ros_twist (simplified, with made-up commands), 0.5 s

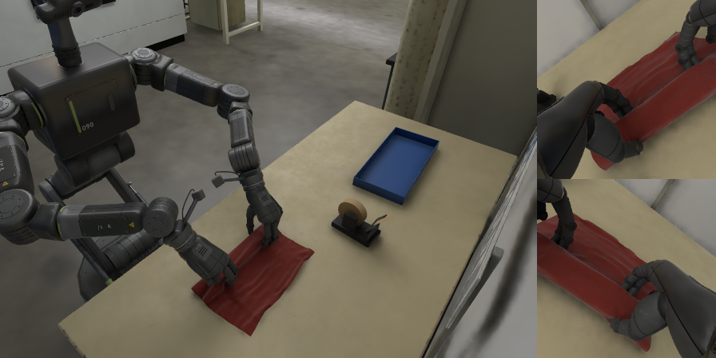R 675 -82 830, -1 17 -99, 99 14 2, 42, tips 16 16 125, 24 75 125, 6 72 125, -10 40 60, -21 40 55. L 675 67 831, 0 -17 -98, -99 14 -2, 41, tips 16 -14 125, 24 -71 125, 6 -69 126, -10 -40 62, -21 -40 56. Base. Camera 1103 -429 1592, -48 60 -64, 78 63 0

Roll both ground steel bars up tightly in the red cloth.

right_twist: {linear: {x: -0.001, y: 0.000, z: 0.003}, angular: {x: 0.00, y: 0.00, z: 0.00}}
right_gripper: {position: 0.027}
right_thumb: {thumb_x: 0.001, thumb_y: 0.002, thumb_z: -0.002}
right_index: {index_x: -0.002, index_y: -0.003, index_z: 0.000}
right_middle: {middle_x: 0.000, middle_y: -0.003, middle_z: 0.000}
right_ring: {ring_x: -0.002, ring_y: 0.003, ring_z: -0.005}
right_little: {little_x: -0.001, little_y: 0.003, little_z: -0.005}
left_twist: {linear: {x: 0.000, y: 0.000, z: 0.004}, angular: {x: 0.00, y: 0.00, z: 0.00}}
left_gripper: {position: 0.025}
left_thumb: {thumb_x: 0.001, thumb_y: -0.011, thumb_z: -0.006}
left_index: {index_x: -0.001, index_y: 0.008, index_z: -0.001}
left_middle: {middle_x: 0.000, middle_y: 0.007, middle_z: -0.003}
left_ring: {ring_x: 0.000, ring_y: 0.000, ring_z: -0.005}
left_little: {little_x: -0.001, little_y: 0.001, little_z: -0.005}
cmd_vel: {linear: {x: 0.000, y: 0.000}, angular: {z: 0.000}}
